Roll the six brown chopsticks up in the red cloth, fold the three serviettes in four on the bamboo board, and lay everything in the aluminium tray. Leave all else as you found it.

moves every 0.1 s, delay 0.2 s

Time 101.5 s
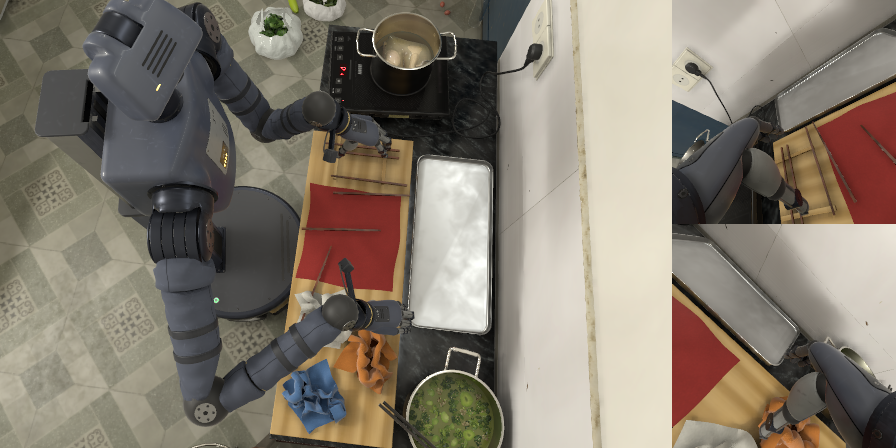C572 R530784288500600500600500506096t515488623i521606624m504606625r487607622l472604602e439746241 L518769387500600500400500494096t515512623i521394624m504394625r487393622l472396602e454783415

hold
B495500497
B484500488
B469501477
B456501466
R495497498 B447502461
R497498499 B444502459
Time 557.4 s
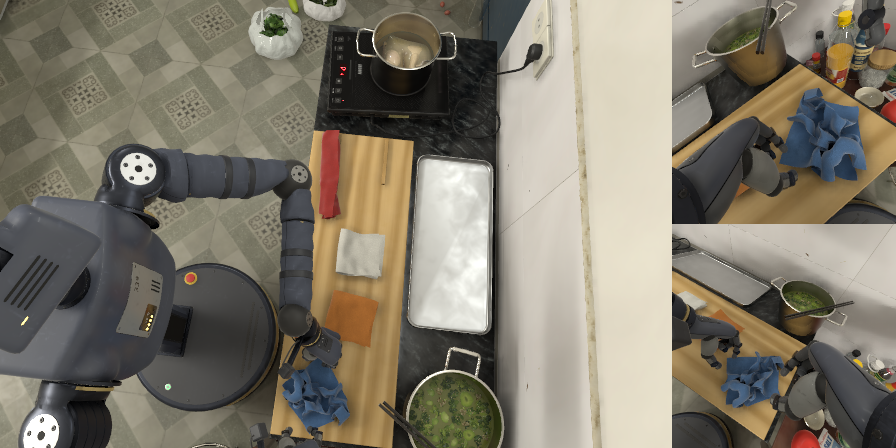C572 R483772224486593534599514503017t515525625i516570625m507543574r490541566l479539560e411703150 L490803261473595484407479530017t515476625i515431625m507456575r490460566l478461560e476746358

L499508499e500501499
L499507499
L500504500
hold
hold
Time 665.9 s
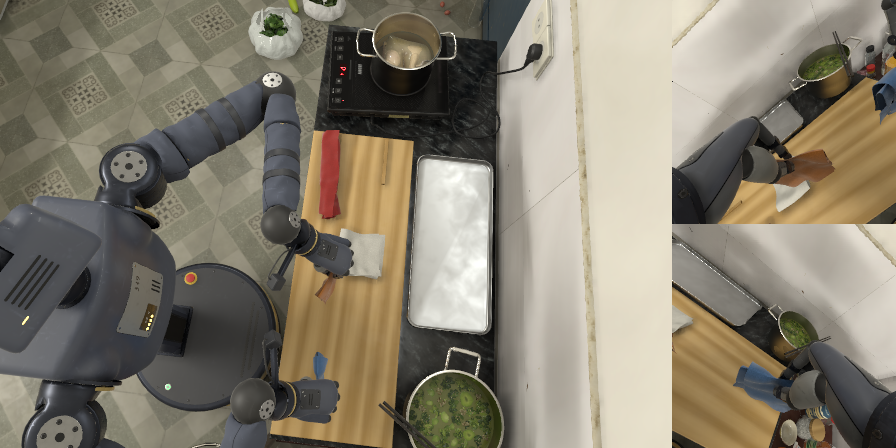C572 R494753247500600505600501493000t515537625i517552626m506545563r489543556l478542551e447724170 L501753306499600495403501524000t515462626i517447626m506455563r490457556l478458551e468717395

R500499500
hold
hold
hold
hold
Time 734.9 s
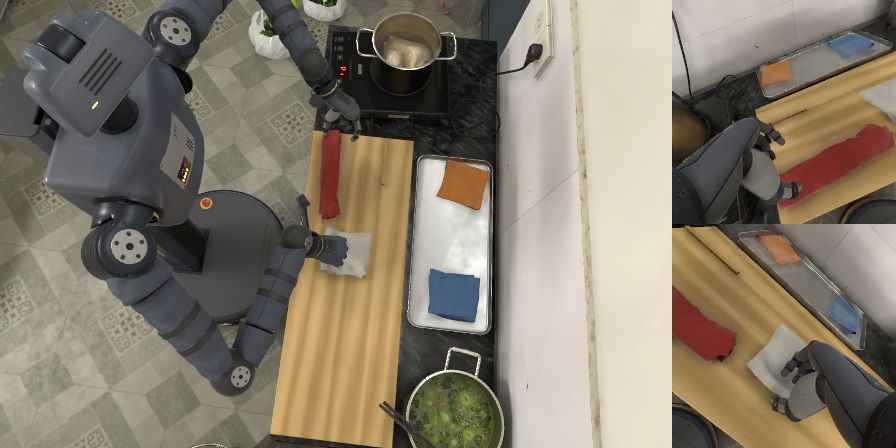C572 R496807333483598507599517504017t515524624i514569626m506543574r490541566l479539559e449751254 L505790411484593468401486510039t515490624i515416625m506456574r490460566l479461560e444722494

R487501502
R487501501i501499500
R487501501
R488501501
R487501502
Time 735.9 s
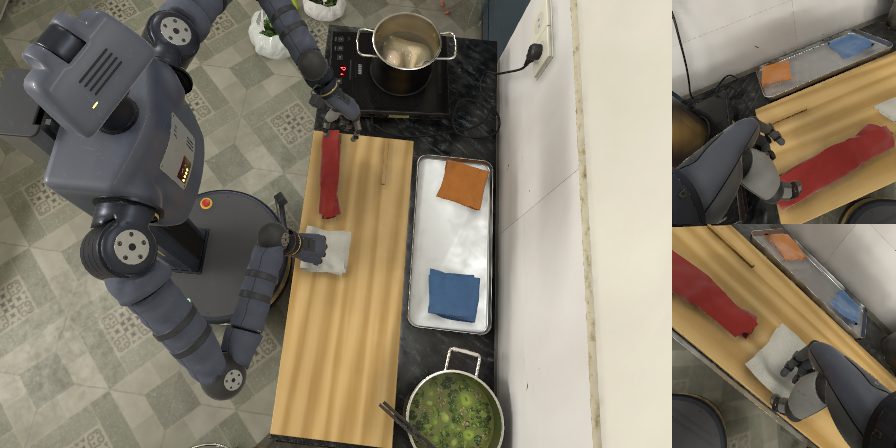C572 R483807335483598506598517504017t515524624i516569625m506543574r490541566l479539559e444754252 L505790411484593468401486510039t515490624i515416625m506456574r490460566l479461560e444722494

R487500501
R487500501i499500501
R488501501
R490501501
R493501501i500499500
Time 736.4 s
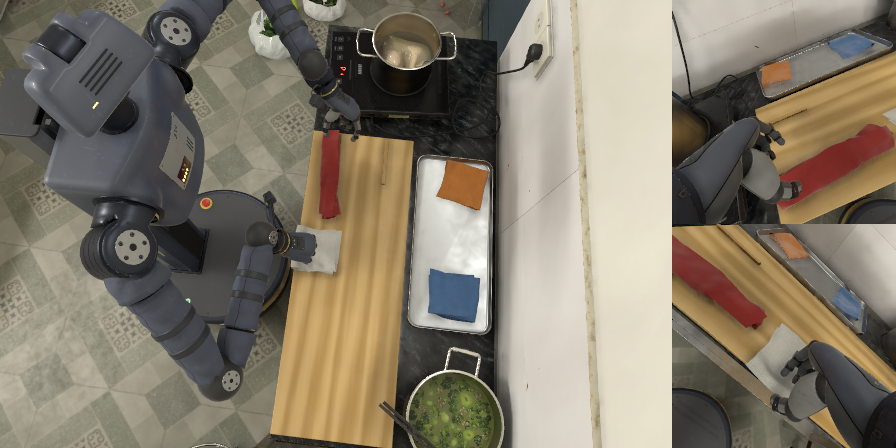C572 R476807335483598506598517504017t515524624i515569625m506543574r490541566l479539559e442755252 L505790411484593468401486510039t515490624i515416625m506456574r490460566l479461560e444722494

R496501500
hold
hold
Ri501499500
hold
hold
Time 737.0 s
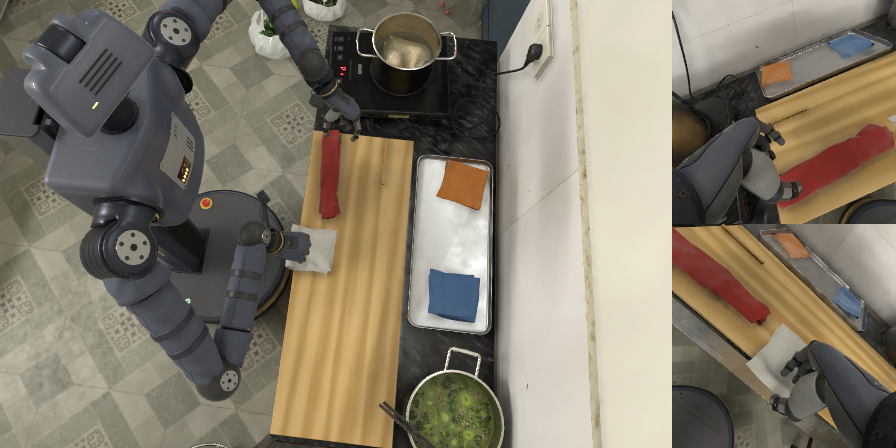C572 R473807336483598507598517504017t515524624i515569626m506543574r490541566l479539559e441756252 L505790411484593468401486510039t515490624i515416625m506456574r490460566l479461560e444722494

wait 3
R499496500t500496501i499504500
R499492500t500492501i499509500
R499492500502502498500t500493500
R498495500504503495500i500505500
R496496499507505492500
R495497499509506490500
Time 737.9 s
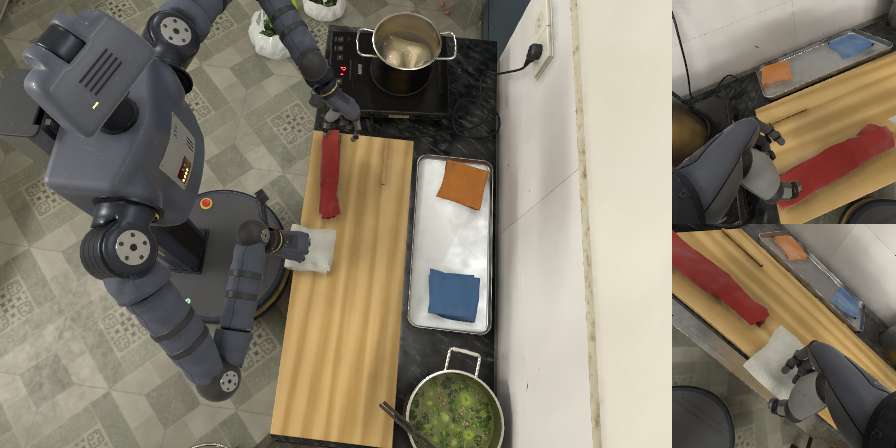C572 R473805336484598508599516503027t515518625i515576626m506543574r490541566l479539559e441755251 L505790411484593468401486510039t515490624i515416625m506456574r490460566l479461560e444722494

R494498500506504487500
R493500501501501485500
R492502501499500484500e485508500
R492502501499500483500e485508501
R492502501499500483500
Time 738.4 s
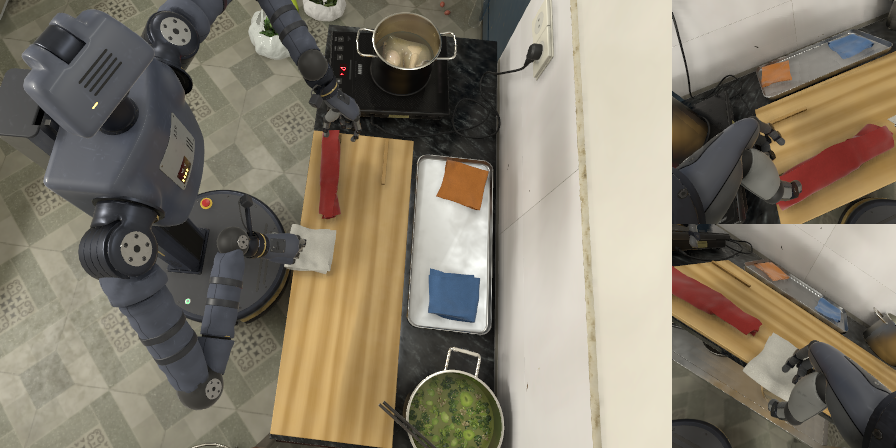C572 R471803336502598518600498497029t515517624i515578626m506543574r490541566l479539559e431758248 L505790411484593468401486510039t515490624i515416625m506456574r490460566l479461560e444722494

R492503500498500483500
R492503500498500483500
R492503501498500483500
R494504501498500483500
R496506500499500483500e492507505
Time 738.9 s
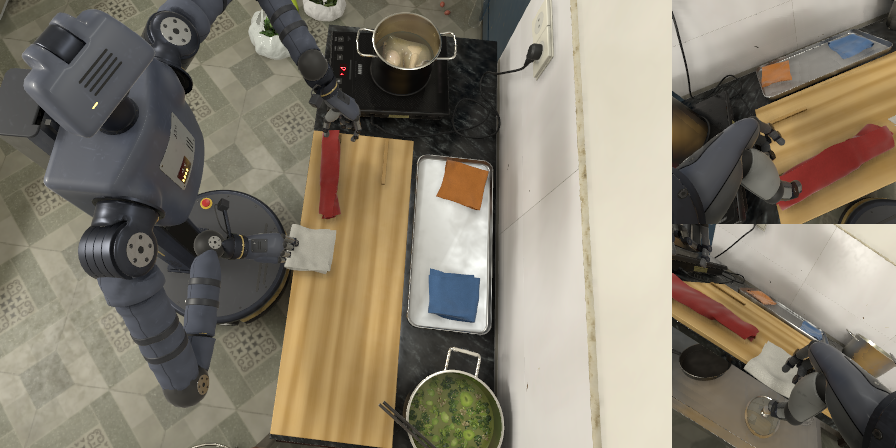C572 R467804336535592515594465498029t515517624i515578626m506543574r490541566l479539559e422763248 L505790411484593468401486510039t515490624i515416625m506456574r490460566l479461560e444722494

R497507500499500483500
R498508500498500483500
R498509500498500484500
R498510500498500484500
R498509500499500483500
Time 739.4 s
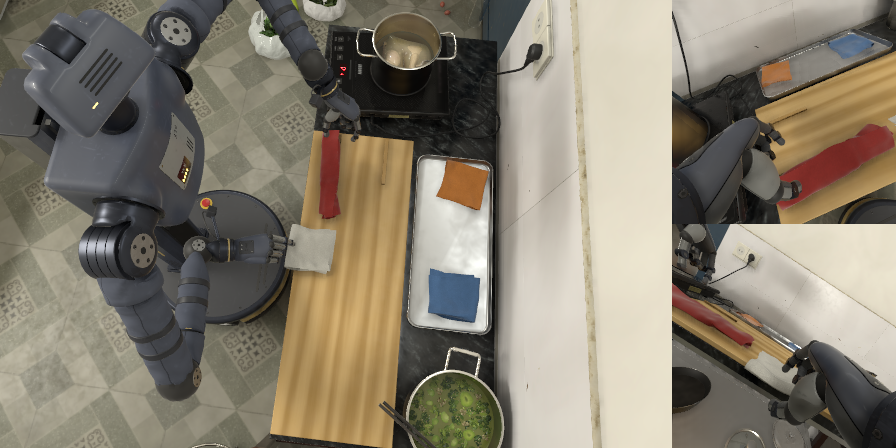C572 R466807336562577512578437500029t515517624i515578626m506543574r490541566l479539559e417767252 L505790411484593468401486510039t515490624i515416625m506456574r490460566l479461560e444722494

R498509500499500484500
R499507500499500487500e502508511
R500505500499500491500
R505503501499500495500
R510502500
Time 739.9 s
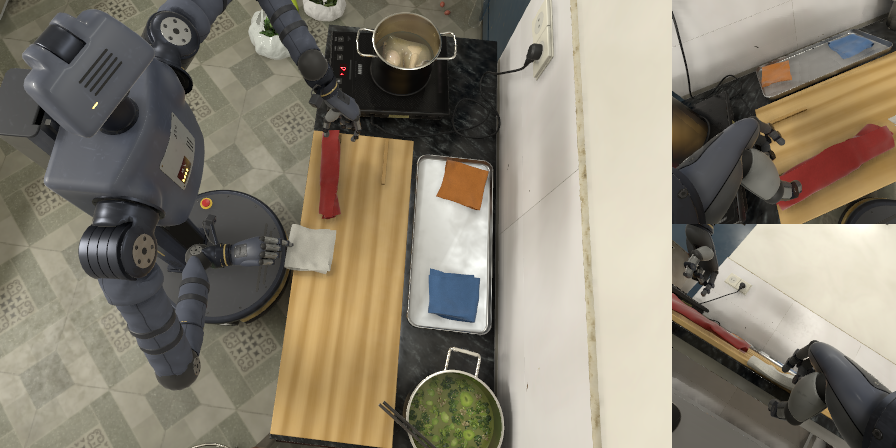C572 R466811336582556511557418502029t515517624i515578626m506543574r490541566l479539559e415772257 L505790411484593468401486510039t515490624i515416625m506456574r490460566l479461560e444722494

R516500500
R520500500
R518500500
R513500500
R507500500
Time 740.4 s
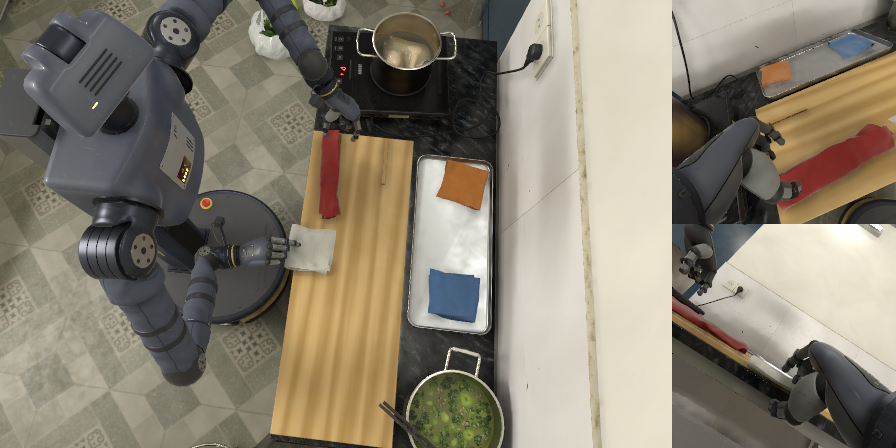C572 R472812337584553510553415502029t515517624i515578626m506543574r490541566l479539559e418772258 L505790411484593468401486510039t515490624i515416625m506456574r490460566l479461560e444722494

hold
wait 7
R499499500t500505500i500494500
hold
R499499500t500505500i500494500
R498499500t500504500i500494500
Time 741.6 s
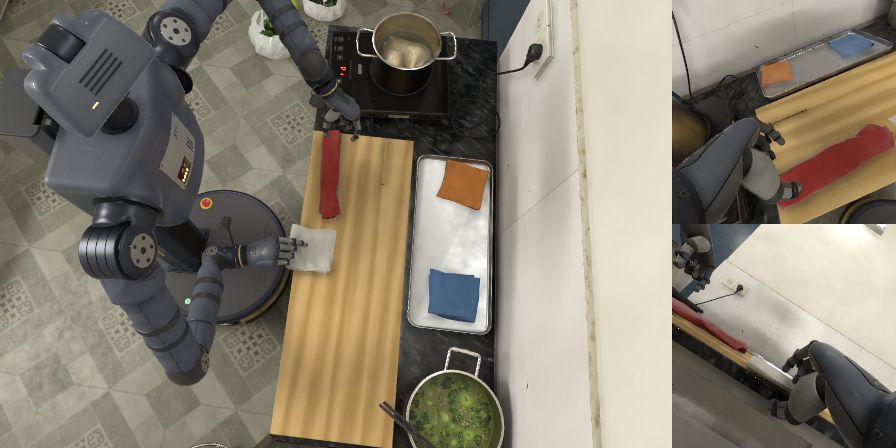C572 R476812337584553510553415502028t515517624i515577626m506543574r490541566l479539559e419772258 L505790411484593468401486510039t515490624i515416625m506456574r490460566l479461560e444722494

R498499500t500503500i500494500
R498498500t500503500i500494500
R498498499t500504500i500494500
R498498499i500494500
R498499500t500504500i501493500
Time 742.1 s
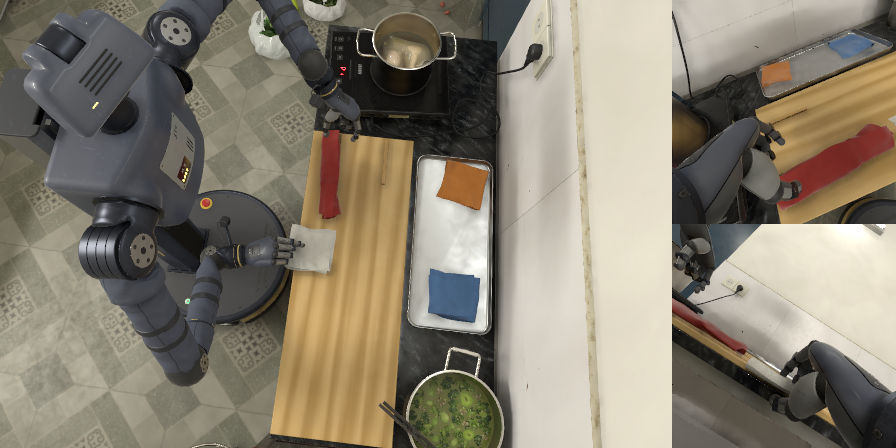C572 R475811337584553510553415502016t515524624i515567626m506543574r490541566l479539559e419772258 L505790411484593468401486510039t515490624i515416625m506456574r490460566l479461560e444722494

R498499500t500504500i501493500
R498498500t500504500i501493500
Rt500504500i501493500
R498499500t500504500i501493499
R498498499t500504500i501493498
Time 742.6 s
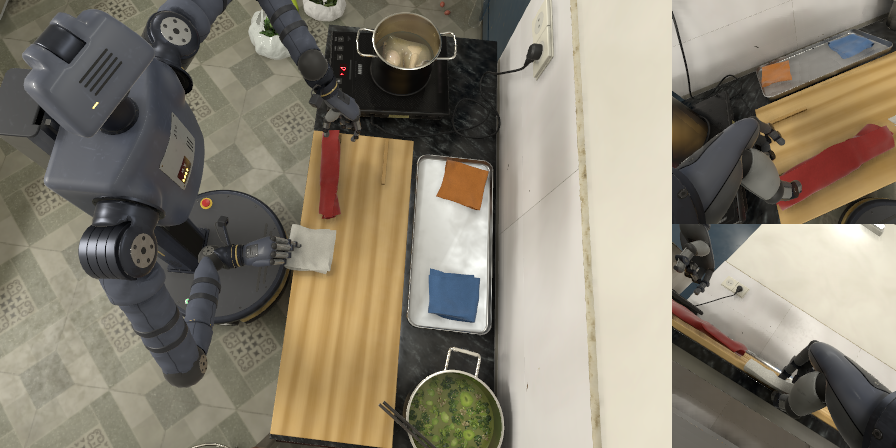C572 R474810336584553510553415502006t515529624i516557626m506543574r490541566l479539559e418772258 L505790411484593468401486510039t515490624i515416625m506456574r490460566l479461560e444722494

Rt500505500i501494498
Rt499505500
R499500500t500506500
Rt500507499
Rt500508499i499500500
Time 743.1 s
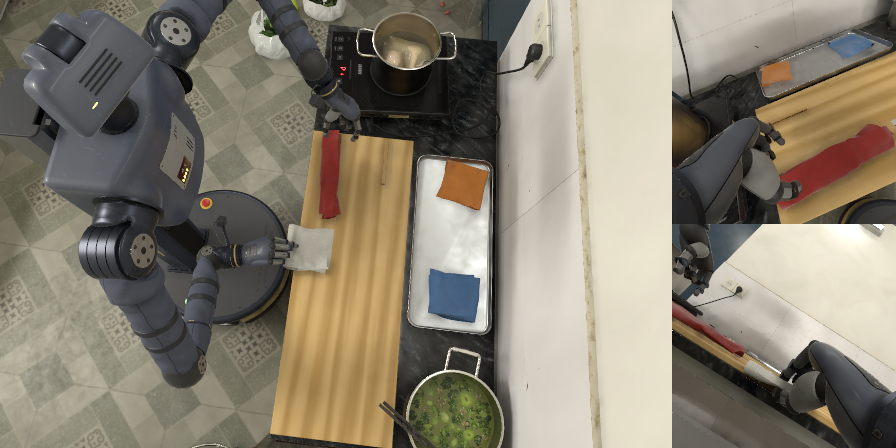C572 R473810336584553510553415502000t515534625i517551625m506543574r490541566l479539559e418772257 L505790411484593468401486510039t515490624i515416625m506456574r490460566l479461560e444722494

Rt500504499
Rt501508498i501494498m500500499r500500499
Rt502511496i502488496m500500497r500500497l500500497
Rl501500497
Rm500500497r500500497
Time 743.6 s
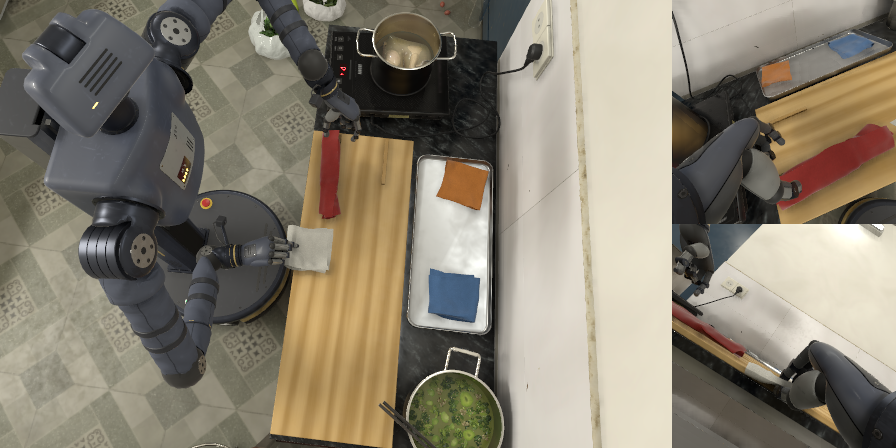C572 R473810336584553510553415502000t514537625i517553626m506543574r490541566l479539559e418772257 L505790411484593468401486510039t515490624i515416625m506456574r490460566l479461560e444722494

Rm500500497r500500497l501501497
Rm500500497
Rm500500497r500500497l500500498
Rm500500497r500500497l500500498
Rm500500497l500500498
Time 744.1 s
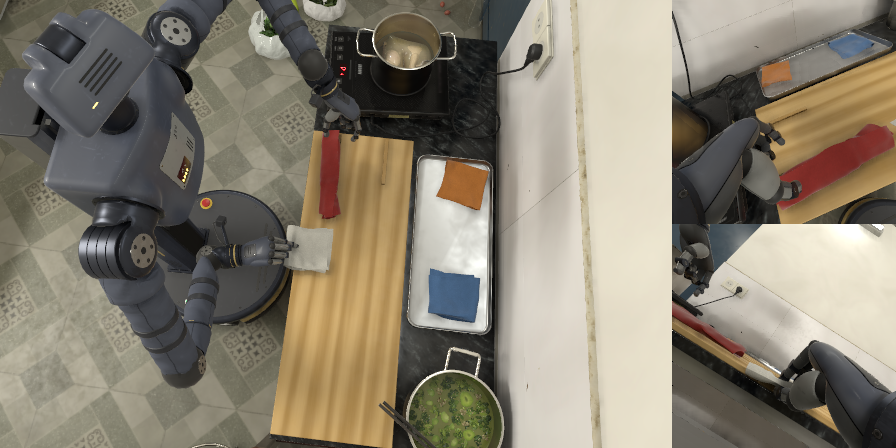C572 R473809336584553510553415502000t514537625i516552626m506543568r490540561l479540554e418772257 L505790411484593468401486510039t515490624i515416625m506456574r490460566l479461560e444722494

Rm500500497r500501497l500501498
hold
R501500500m500501498l500501499
R502497500500500502500r499501499l500501499
R503494500501500505500m500501499
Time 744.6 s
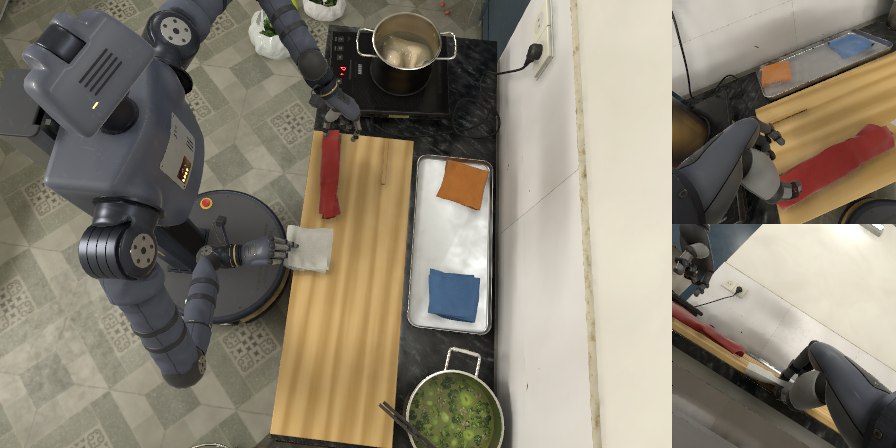C572 R473809336584553510553415502000t514537625i516552626m506543564r491541557l479540552e418772257 L505790411484593468401486510039t515490624i515416625m506456574r490460566l479461560e444722494

R505490499501500508500m500501499r499501499e505493493
R506487499501500510500r500501499e506491491
R506485499501500511500e505490491
R507485499501500511500
R507485500501500511500
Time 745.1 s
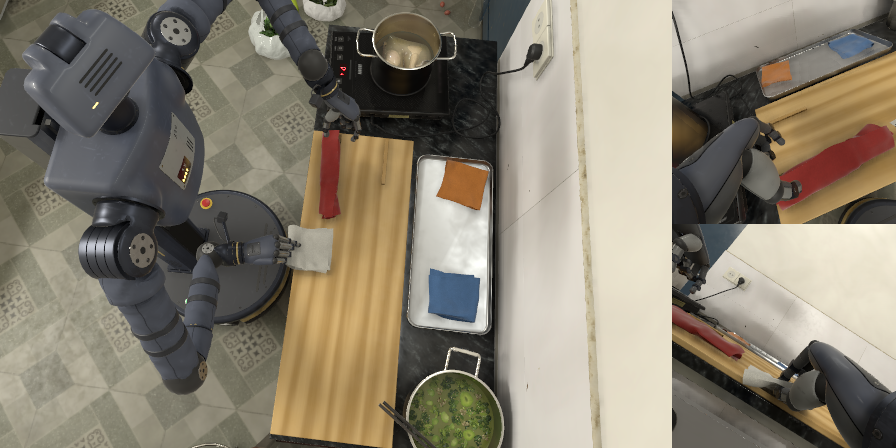C572 R475805336577563511563423501000t514537625i516552626m506545563r490542556l478541551e420769254 L505790411484593468401486510039t515490624i515416625m506456574r490460566l479461560e444722494

R507484500502500511500
R508484499502500511500
R510484499501500511500
R511484499501500511500
R511484499501500511500
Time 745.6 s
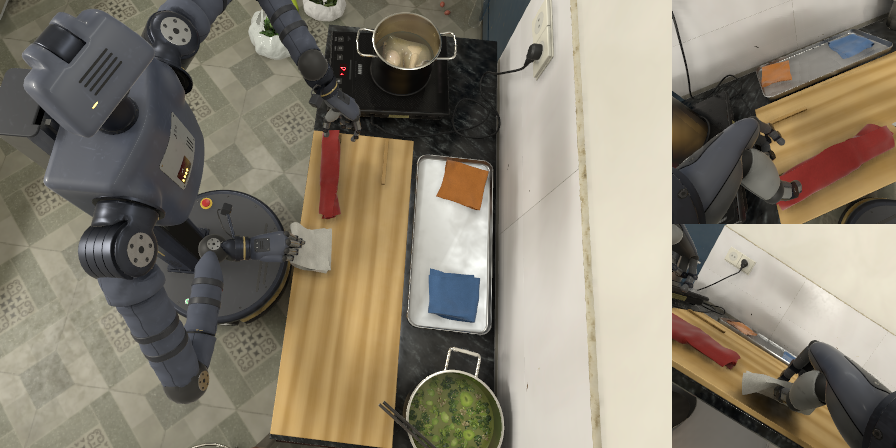C572 R479797336562578513578438499000t514537625i516552626m506545563r490543556l478541551e422764250 L505790411484593468401486510039t515490624i515416625m506456574r490460566l479461560e444722494

R512483498501500512500e517489496
R512483498501500512500e519488497
R512483499501500511500e518488498
R512484499501500511500
R512484499501500511500
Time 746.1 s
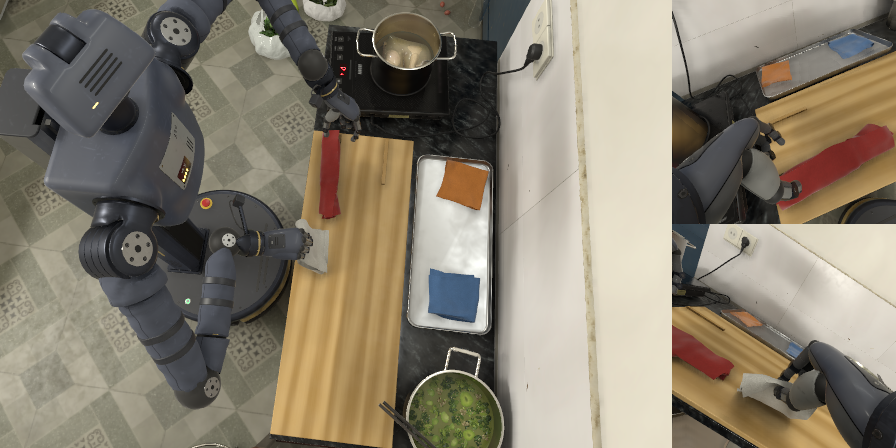C572 R484789335544589514590456498000t514537625i516552626m506545563r490543556l478541551e430758248 L505790411484593468401486510039t515490624i515416625m506456574r490460566l479461560e444722494

R513484499501500511500
R515484499501500510500
R517486499501500510500
R520489499501500508500
R524490500501500506500
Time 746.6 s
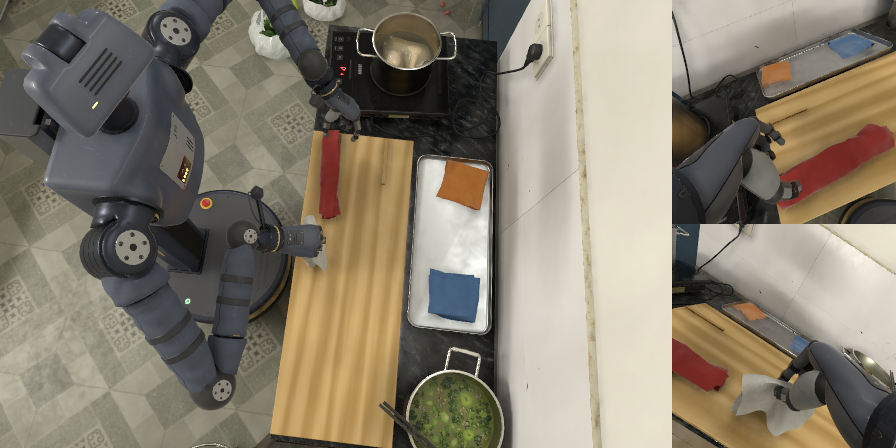C572 R491781335526595516597474498000t514537625i516552626m506545563r490543556l478541551e439752248 L505790411484593468401486510039t515490624i515416625m506456574r490460566l479461560e444722494

R527491500501500505500e517488504
R529493500500500504500e517489505
R529494501500500503500e516491506
R529494502501500503500
R529495503501500503500
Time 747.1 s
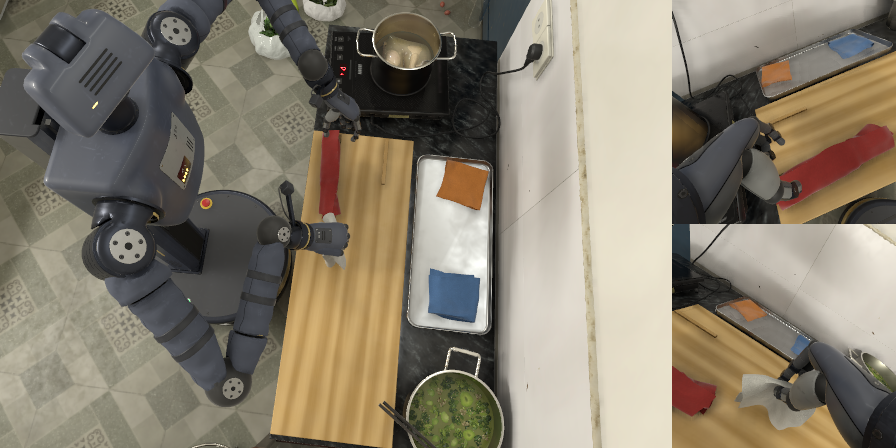C572 R505776335515597517599485497000t514537625i516552626m506545563r490543556l478541551e448746250 L505790411484593468401486510039t515490624i515416625m506456574r490460566l479461560e444722494

R528496505500500503500
R528498507
R528499509
R527500510500500500500
R527501510
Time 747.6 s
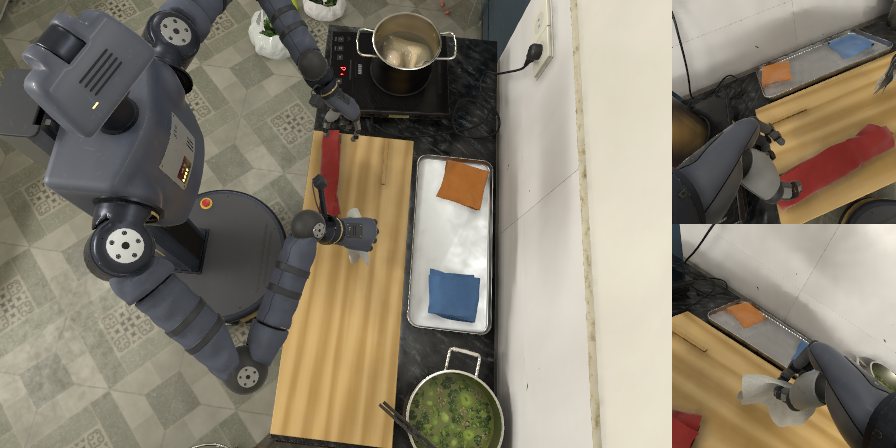C572 R520774338511598518599490497000t514537625i516552626m506545563r490543556l478541551e457744255 L505790411484593468401486510039t515490624i515416625m506456574r490460566l479461560e444722494

R527501510500500500500
R527501510e515495516
R528502509
R528503508501500500500
R528503507
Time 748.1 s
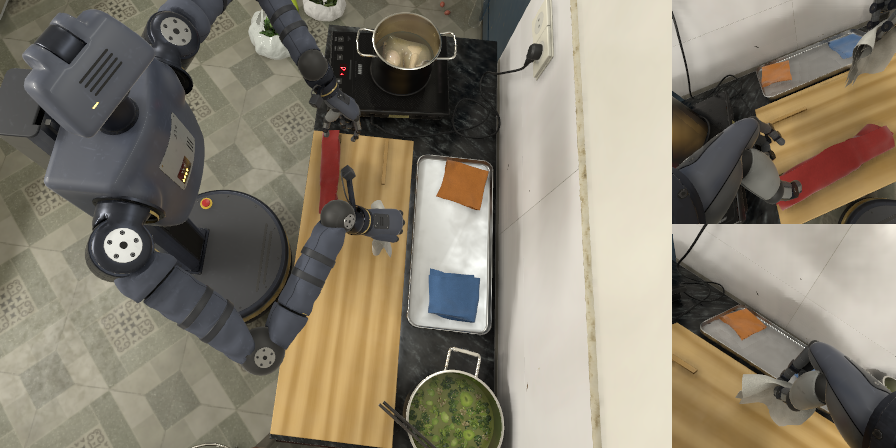C572 R533775343510598517600490498000t514537625i516552626m506545563r490543556l478541551e465743264 L505790411484593468401486510039t515490624i515416625m506456574r490460566l479461560e444722494

R527504506500501500500
R522504504
R516503503
R509501501
R503500500
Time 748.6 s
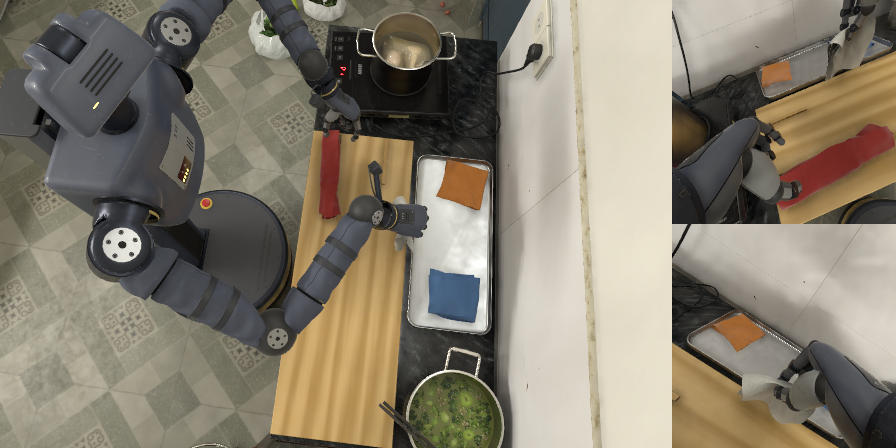C572 R548777346509598518600491497000t514537625i516552626m506545563r490543556l478541551e471742273 L505790411484593468401486510039t515490624i515416625m506456574r490460566l479461560e444722494

hold
hold
hold
hold
R500499500
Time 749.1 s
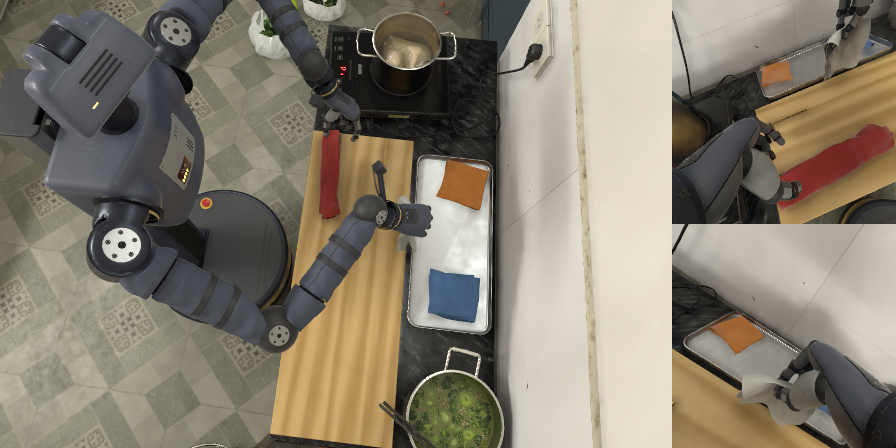C572 R550777347510598518600491497000t514537625i516552626m506545563r490543556l478541551e471742275 L505790411484593468401486510039t515490624i515416625m506456574r490460566l479461560e444722494

Re501500499 L500499500e500501501
Re502503498 Le499504501
Re503507498 Le498508502
Re503508499 Le498510502
Re503509499 Le498511502
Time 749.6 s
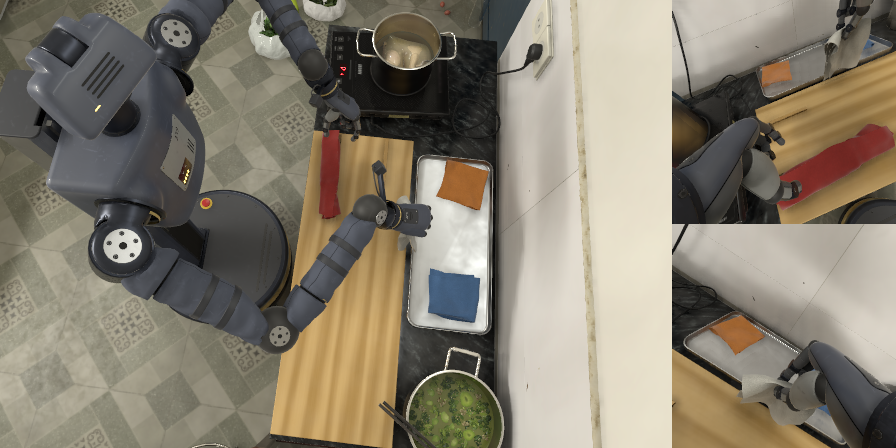C572 R550777347510598518600491497000t514537625i516552626m506545563r490543556l478541551e472742275 L505790411484593468401486510039t515490624i515416625m506456574r490460566l479461560e444723494

Re503510499 Le498512502
Re504511499 Le497514502
Re504511499 Le498515502
Re504511500 Le498515501
Re503510500 Le498514501
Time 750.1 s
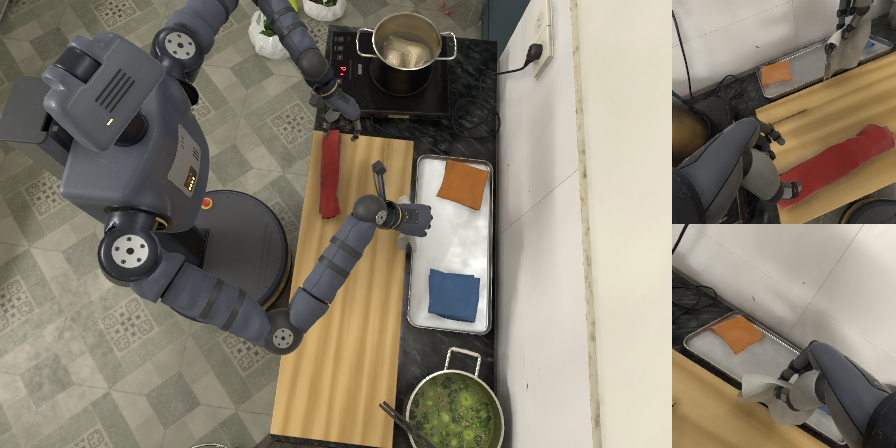C572 R550777347510598518600491497000t514537625i516552626m506545563r490543556l478541551e474747274 L505790411484593468401486510039t515490624i515416625m506456574r490460566l479461560e443729495

Re503509500 Le499513501
Re503509500 Le499512501
R500500500e502507500 Le499510501
Re501505500 L500501500e499508500
Re501504500 Le500505500
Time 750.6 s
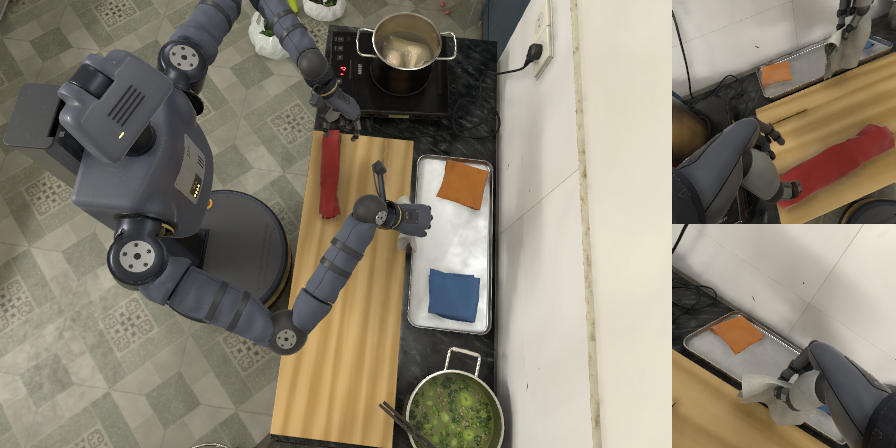C572 R550777347510598518600491497000t514537625i516552626m506545563r490543556l478541551e475753274 L505790411484593468401486510039t515490624i515416625m506456574r490460566l479461560e442737496

hold
hold
hold
hold
hold
hold
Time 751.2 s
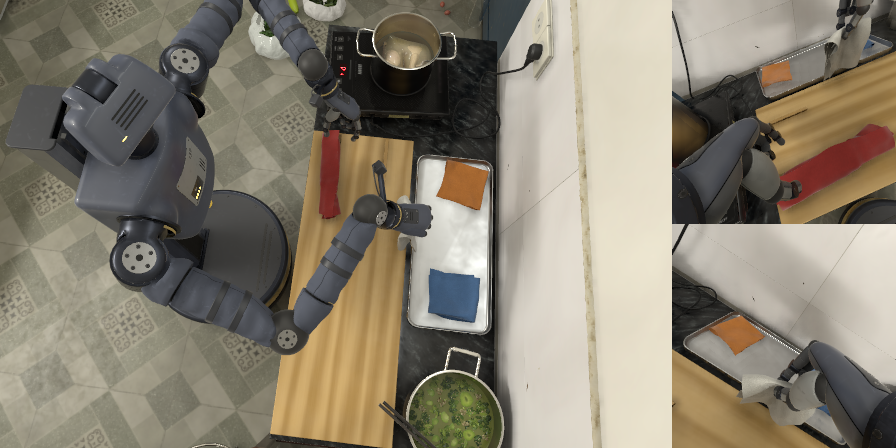C572 R550777347510598518600491497000t514537625i516552626m506545563r490543556l478541551e476754274 L505790411484593468401486510039t515490624i515416625m506456574r490460566l479461560e442739496

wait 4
R497502500
R494505500
R491508501
R489509501
R490508501
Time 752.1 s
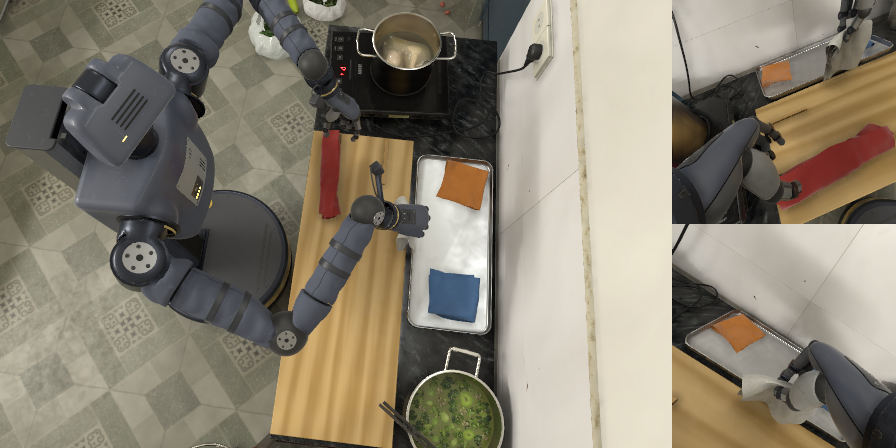C572 R549779347510598518600491497000t514537625i516552626m506545563r490543556l478541551e476755274 L505790411484593468401486510039t515490624i515416625m506456574r490460566l479461560e442739496

R493506501
R499505500
R504505499
R509506499
R512507499
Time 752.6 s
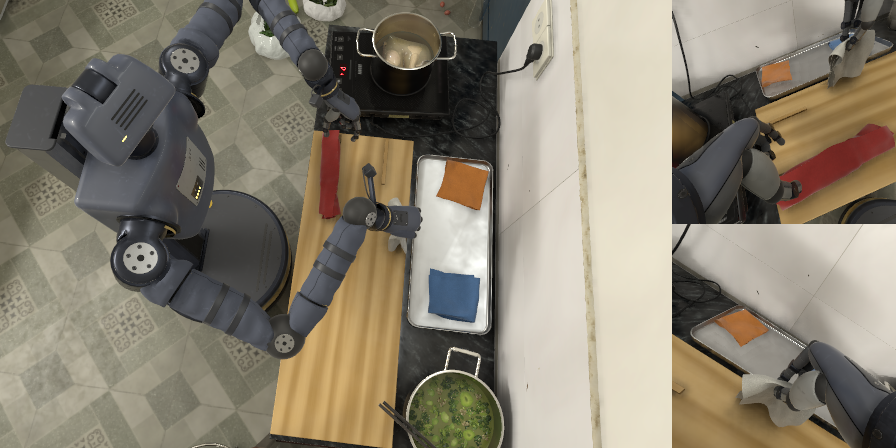C572 R546783347510598518600491497000t514537625i516552626m506545563r490543556l478541551e474758273 L505790411484593468401486510039t515490624i515416625m506456574r490460566l479461560e442739496

R513507499
R514506499
R514506498
R514506498
R514506498
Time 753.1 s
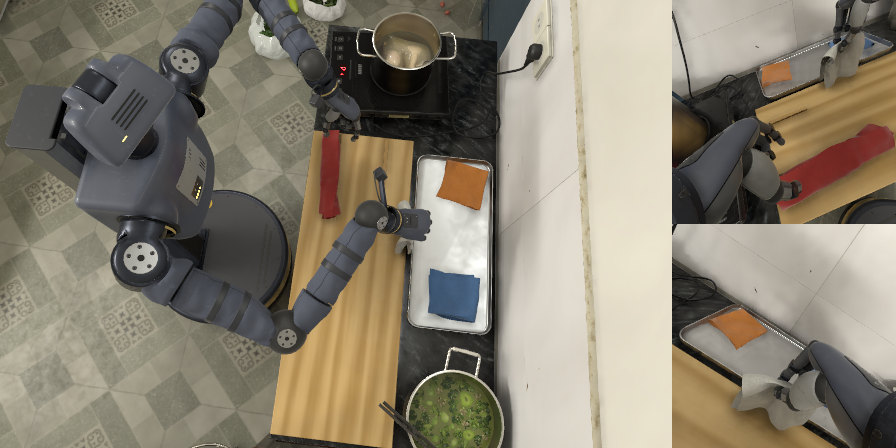C572 R552786347509598518600491497000t514537625i516552626m506545563r490543556l478541551e475759275 L505790411484593468401486510039t515490624i515416625m506456574r490460566l479461560e442739496

R514505499
R514505499500500499500
R514506498
R514507498500500499500
R514507498500500498500e503497505
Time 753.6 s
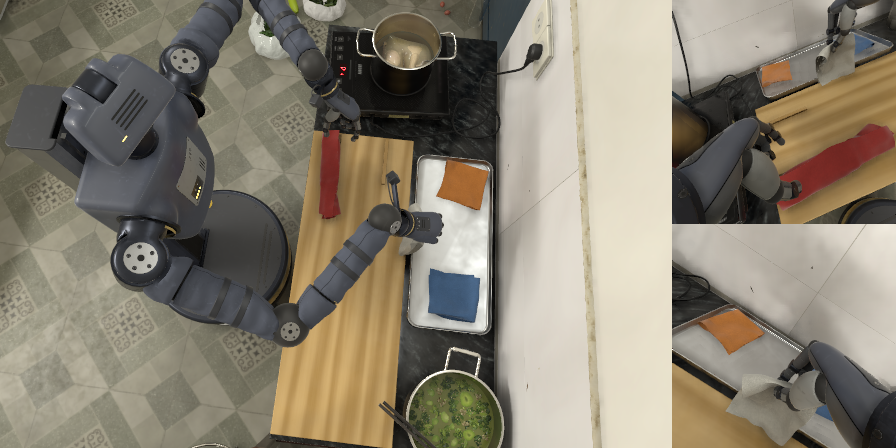C572 R560789346510598518600491497000t514537625i516552626m506545563r490543556l478541551e476759279 L505790411484593468401486510039t515490624i515416625m506456574r490460566l479461560e442739496

R513507498e502499505
R513507499e502500507
R513507499500500499500
R513507499500500498500
R513508498500500498500
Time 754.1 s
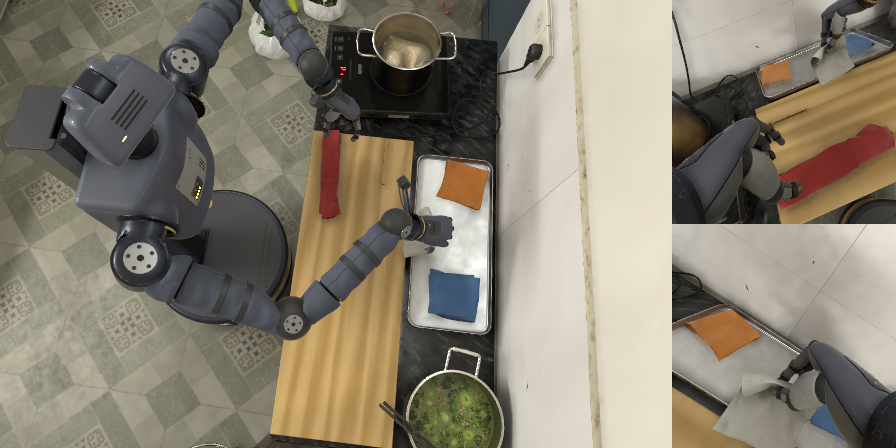C572 R568793345511598518599489497000t514537625i516552626m506545563r490543556l478541551e478759282 L505790411484593468401486510039t515490624i515416625m506456574r490460566l479461560e442739496

R513508498500500498500
R513508498500500498500
R513508499500500497500
R513507499500500497500
R512507498499500497500
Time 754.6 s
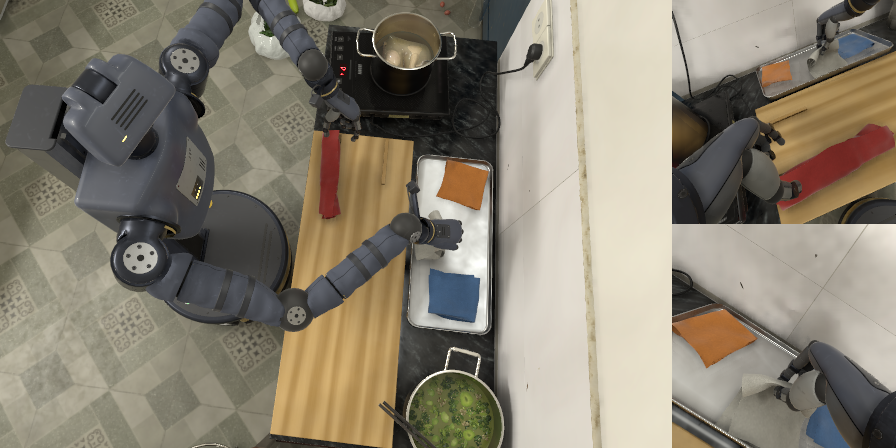C572 R575798344514597518599486498000t514537625i516552626m506545563r490543556l478541551e479759287 L505790411484593468401486510039t515490624i515416625m506456574r490460566l479461560e442739496

R512507499499500497500
R513508499500501497500
R514507498500501497500
R513507498500500496500
R513506499500500496500
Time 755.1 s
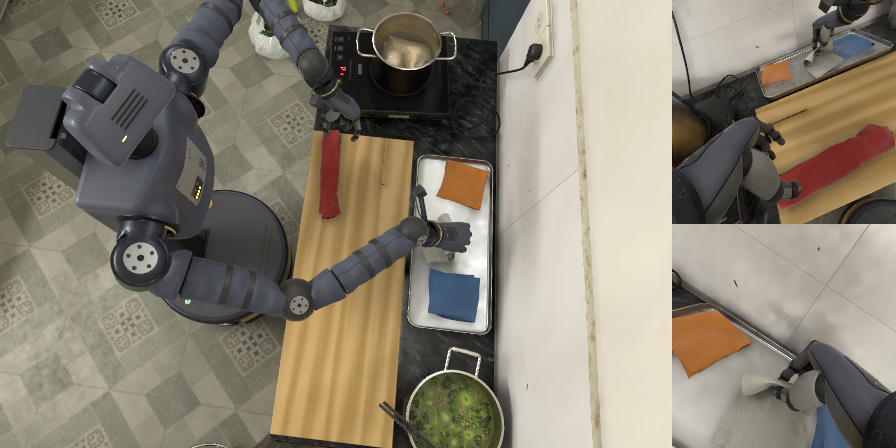C572 R582802343519597517598481497000t514537625i516552626m506545563r490543556l478541551e480759292 L505790411484593468401486510039t515490624i515416625m506456574r490460566l479461560e442739496

R513507499500500497500
R514506499499500496500
R513506498499500496500
R511504499
R508503499500500498500
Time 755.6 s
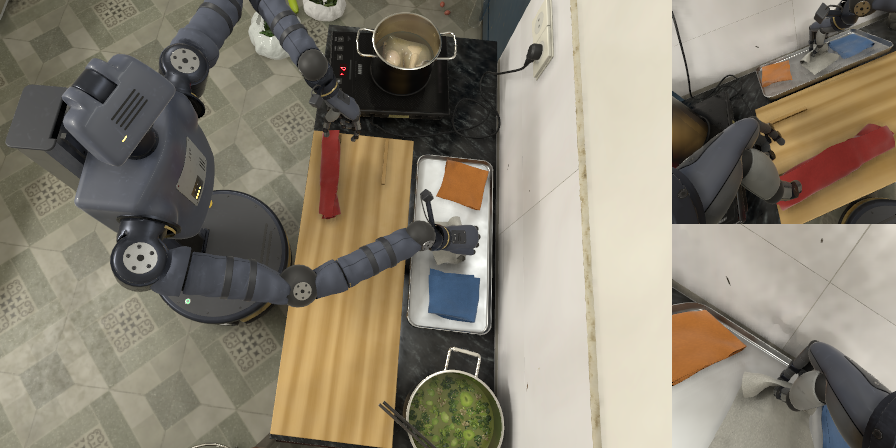C572 R590805343526595516597474498000t514537625i516552626m506545563r490543556l478541551e481759300 L505790411484593468401486510039t515490624i515416625m506456574r490460566l479461560e442739496

hold
R501501499
hold
hold
hold
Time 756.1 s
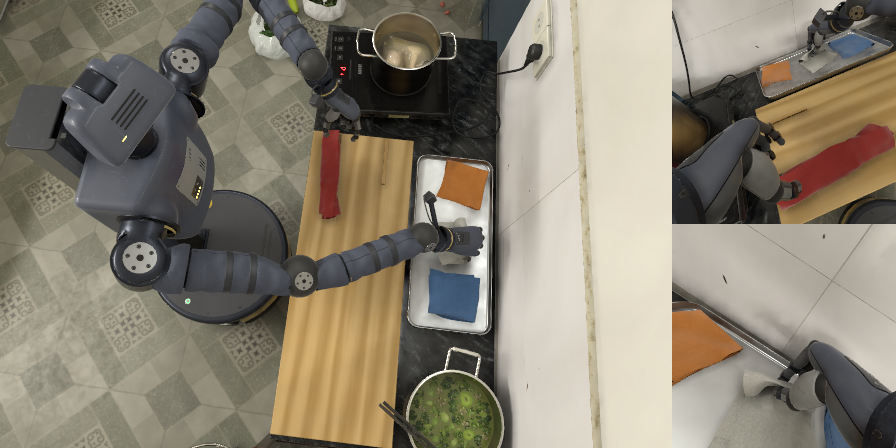C572 R593806342528595516596472498000t514537625i516552626m506545563r490543556l478541551e482758305 L505790411484593468401486510039t515490624i515416625m506456574r490460566l479461560e442739496

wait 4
R500500501498502500500
R501500501496505499500e502494506
R502500502494507499500
R503500502493508499500
R502500502493507499500e502491521
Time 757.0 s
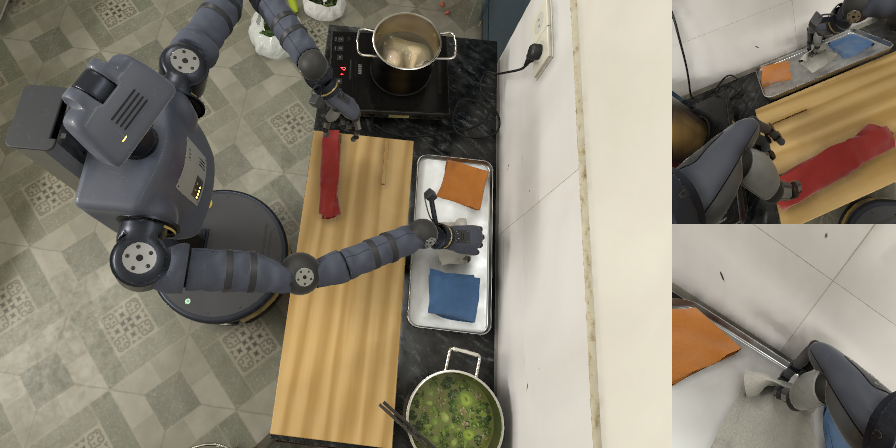C572 R593807342529595511596471494000t514537625i516552626m506545563r490543556l478541551e482757307 L505790411484593468401486510039t515490624i515416625m506456574r490460566l479461560e442739496

R501499501494506499500
hold
hold
hold
hold
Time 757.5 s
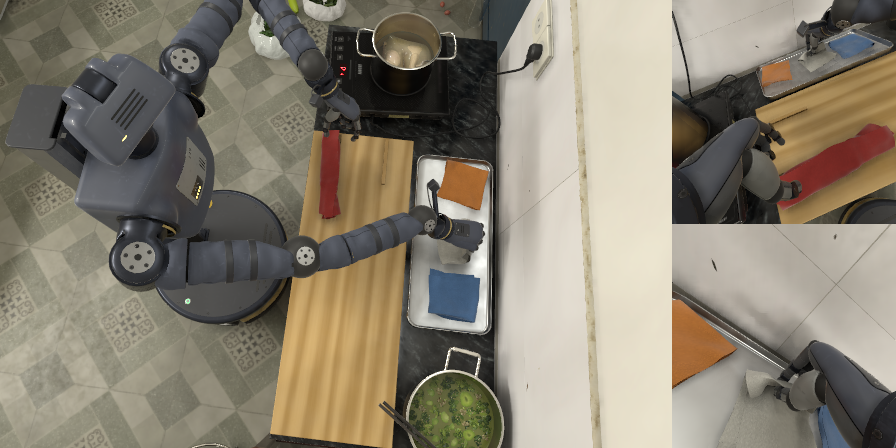C572 R594806342531595499594469488000t514537625i516552626m506545563r490543556l478541551e483753315 L505790411484593468401486510039t515490624i515416625m506456574r490460566l479461560e442739496

R501500500500500498500i502490497
R503500500500499497500t501507498i501495498m500499503r500499502l500499501
R504500499500499495500t501500499i500503499m500498507r500498506l501499505
R505499499501499494500t501495500i498512501m500499507r500497507l501497506
R506499498501498493500t501494500i498514501m500500506r500499507l500499506
R506499498501498493500i498509499m500500503
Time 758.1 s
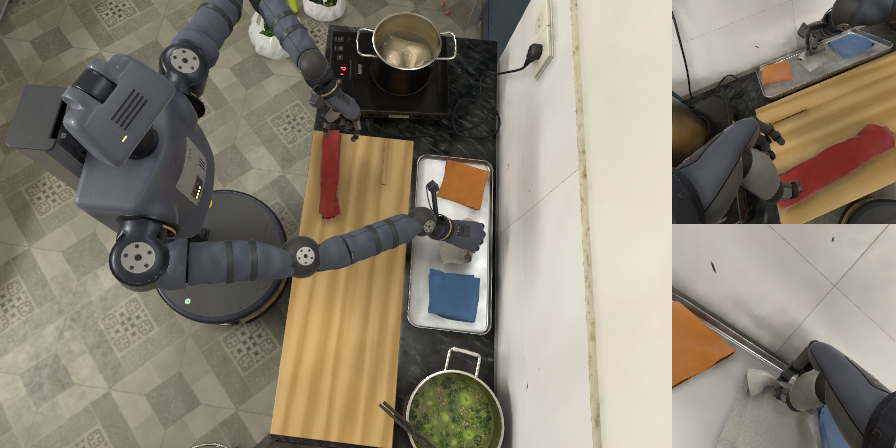C572 R595806342535594500593465488000t514537624i517552626m506544566r490541558l478540552e482754315 L505790411484593468401486510039t515490624i515416625m506456574r490460566l479461560e442739496

R505500499500498493500i500501499m500500502r500501503l500500503
R504500499500498493500m500500502r500500502
R504500499501497493500m500500502
R504500499501497493500m500500502
R504499499501497493500
